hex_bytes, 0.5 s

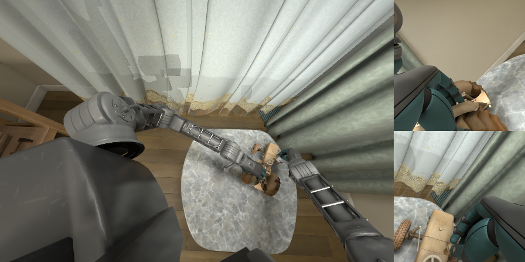R 437 696 119, -6 100 0, 67 4 74, 0, tips 17 39 123, 23 53 124, 6 55 124, -10 43 56. L 295 722 37, 33 93 -18, -82 38 42, 44, tips 15 -15 124, 21 -73 126, 4 -76 125, -12 -74 122. Base. Camera 1372, 0 93 36, 100 0 0

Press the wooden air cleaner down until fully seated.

7FB7EC8027797F97FDFFF800800800800800800800800800800800800800800800800800800B20800800800800800800800800800800800800800800800
